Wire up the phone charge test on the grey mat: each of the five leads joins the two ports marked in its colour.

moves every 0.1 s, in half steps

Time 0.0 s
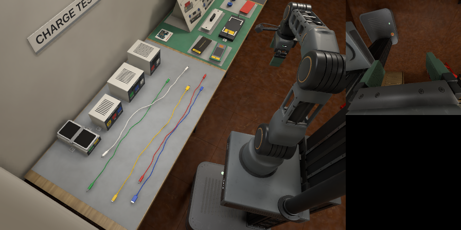C558 R612686435500600500521500598094e599617353

hold
B501500494
B503500480
R500500500 B507500462
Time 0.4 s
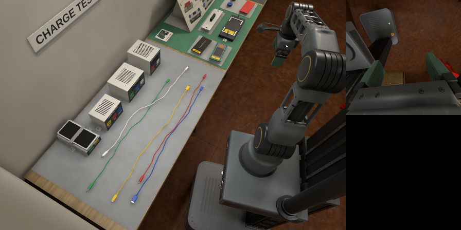C558 R615686435500600500524500597094e599617353

B509500447
R500500500 B510499439
B511499439
B510499446
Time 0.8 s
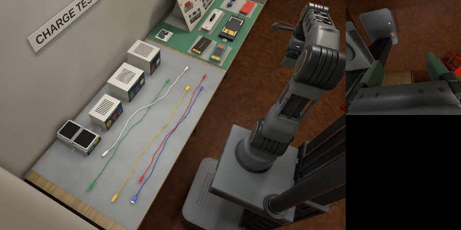C558 R627686434500600500542500591094e597617357

B507500460
B504500477
B504500493
R498500501 B513500501
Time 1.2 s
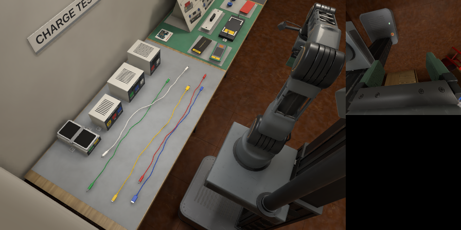C558 R632686433500600500547500588094e596617359

B528500502
B542500501
B551500501
B554500500
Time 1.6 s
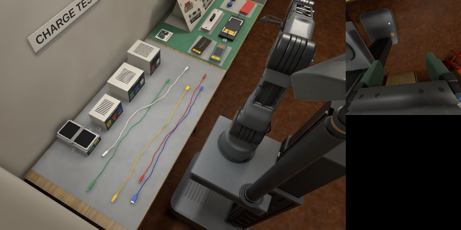C558 R613686443500600500547500588094e581617367

B552500500
B545500499
B533500499
B518500500
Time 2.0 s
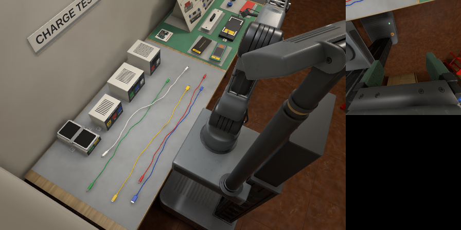C558 R598686451500600499547500588094e564617376

hold
hold
hold
hold
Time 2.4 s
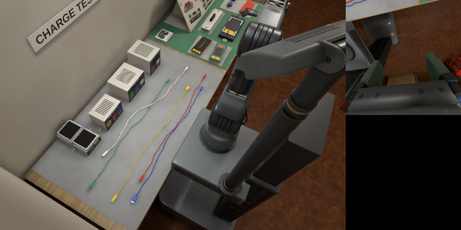C558 R598686451500600500547500588094e562617376

R479514501500504500460
R458530503500510500460
R434548506500522500460
R417560507500536500500
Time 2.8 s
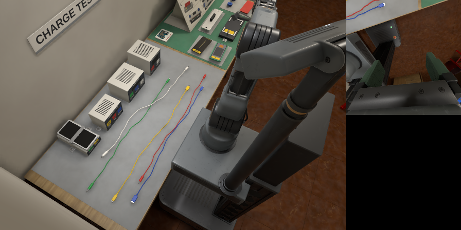C558 R587694452500600499558500582092e561617376

R409566508500546500500
R407566509501548502460
R405566510501548502461
R405568508501548502500
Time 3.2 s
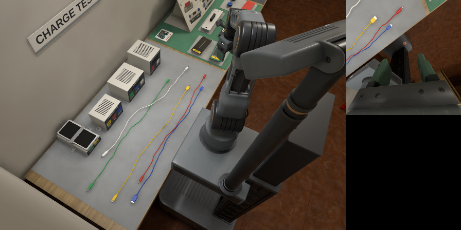C558 R566709454500600499583500555056e560618380

R407568507501548502500
R407566509501548502500
R405566510501548502500
R405568508500548500500
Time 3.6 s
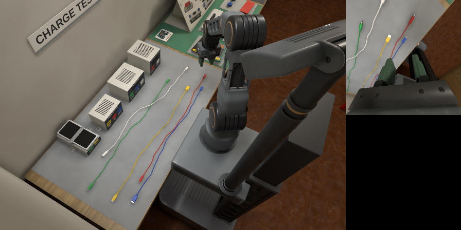C558 R545724456500600499598500522040e556620390

R407568507500548500500
R405566510501548502500
R405568510501548502500
R405568510501548502500
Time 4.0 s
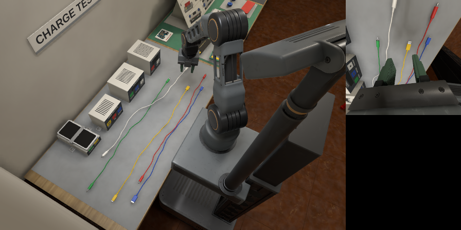C558 R525739458501600499599499485040e546626402

R407568509501548502500
R411566508501546502500
R422558508501538502500
R436550507501526502500
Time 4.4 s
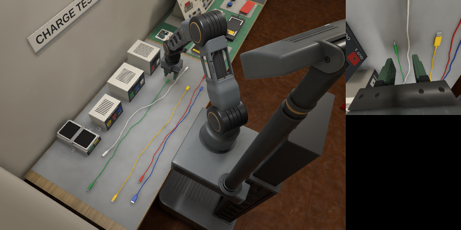C558 R508751460500600499591499458040e534636412

R455536504501514502500
R469524503
R484512504
R496504501500500500500
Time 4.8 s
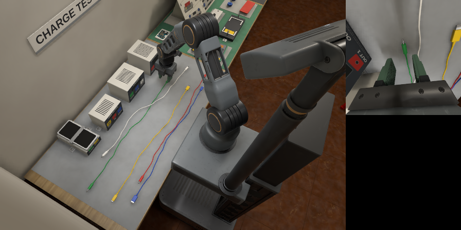C558 R501757460500600500588500452040e529641416

hold
R500498500
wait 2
R502510499500500500481
R505520496
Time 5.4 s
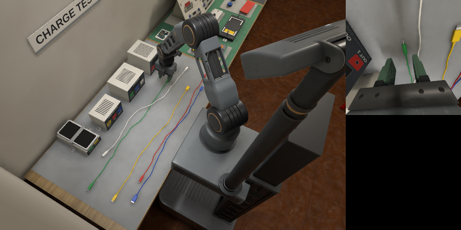C558 R501758460500600500588500452040e529641416

R505524496
R503524497
R501524497
R501524497
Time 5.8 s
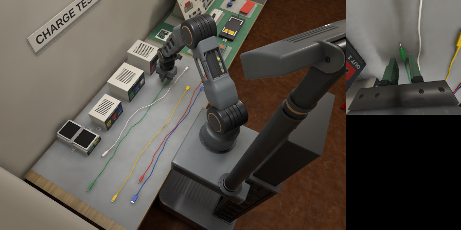C558 R502763460500600500588500452021e528644418

R501522497
R502520499
R500512500
hold
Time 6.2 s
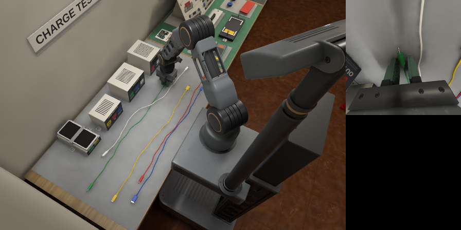C558 R502767459500600500588500452021e527646420

hold
R500500500500500500479
hold
hold
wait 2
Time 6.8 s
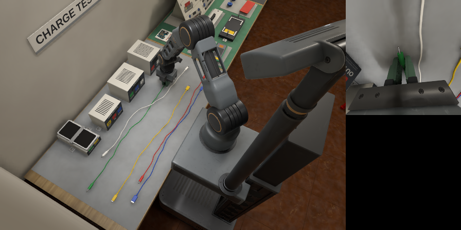C558 R502767459500600500588500452012e526646420

hold
hold
hold
R489484489500496500500
R480468475500488500500
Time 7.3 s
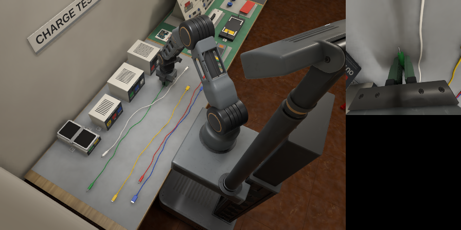C558 R501766458500600500588500453009e526645419

R477464468500470500500
R475466467500452500500
R473470463500444500500
R471476462500442500500
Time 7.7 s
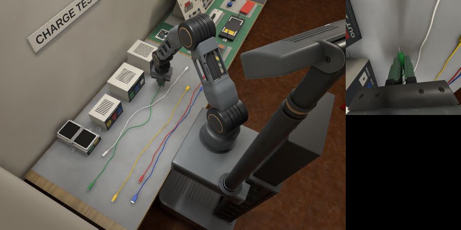C558 R496758451500600500599500483009e525639411

R470480460500442500500
R468484461500444500500
R469490458500444500500
R469492456498444501500
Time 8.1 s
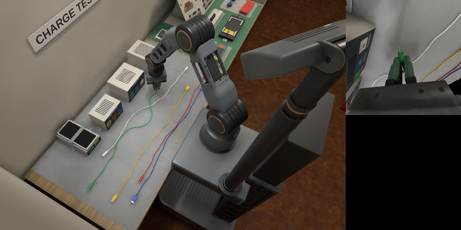C558 R490755443500600500598500522009e523636405

R467496457498444501500
R467498457500442500500
R466500460500442500500
R464502460500444500500
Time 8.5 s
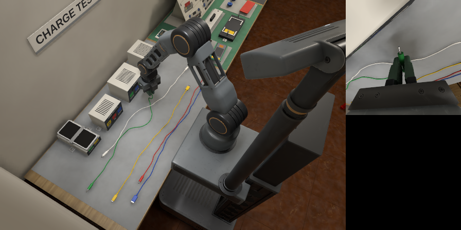C558 R481754433500600500575500566009e519636400

R463506463500446500500
R462510467500452500500
R466514478500470500500
R473514491500488500500
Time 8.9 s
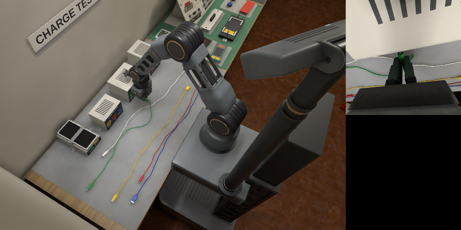C558 R474756426500600500550500587009e514638398

R484508497
hold
hold
hold
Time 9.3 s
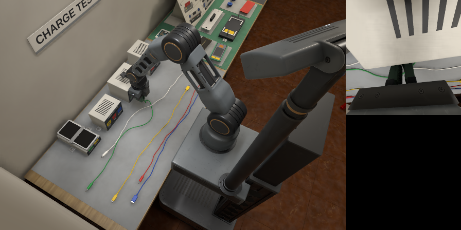C558 R471757426500600500547500588009e513639398

hold
hold
hold
R496502501
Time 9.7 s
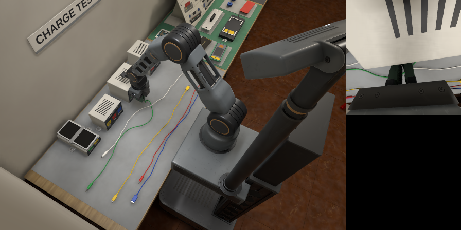C558 R471757426500600500548500588009e513639398

R493502503500498500500
R491500504
R491498504
R491500505
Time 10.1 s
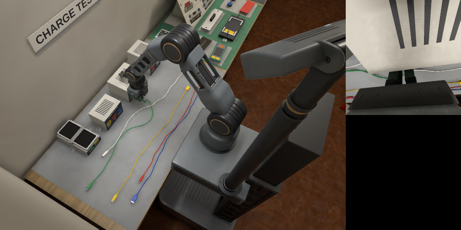C558 R469757427500600500547500588009e512640398

R491502505
R491500505
R489500506
R488500507
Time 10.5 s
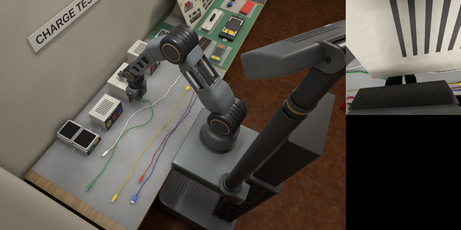C558 R468758427501600500547500588009e511641399

R489500506
R486500507
R485500510
R481500511
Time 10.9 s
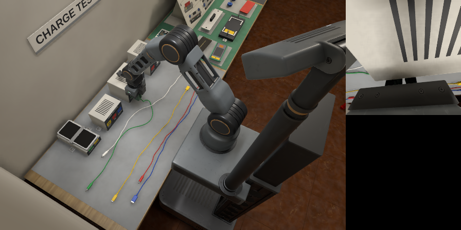C558 R467757428501600499547500588009e511641399

R483500511
hold
hold
R489500506
R495500504
